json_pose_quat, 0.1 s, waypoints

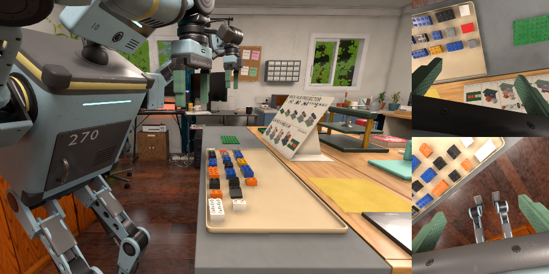R 468 -13 1069, 0 0 -100, 0 -100 0, 110. L 419 457 1107, 4 -3 -100, 0 100 -3, 110. Base. Camera 689 -438 1097, -39 89 -24, 91 41 1
{"right": {"position": [0.468, -0.013, 1.069], "rotation": [0.000, -1.000, 0.000, 0.000], "gripper": 0.110}, "left": {"position": [0.419, 0.457, 1.107], "rotation": [0.019, 0.000, 1.000, -0.015], "gripper": 0.110}, "base": [0.000, 0.000, 0.000]}

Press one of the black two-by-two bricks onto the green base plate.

{"left": {"position": [0.417, 0.464, 1.101], "rotation": [0.000, 0.000, 1.000, 0.000]}, "base": [0.000, -0.001, 0.000]}
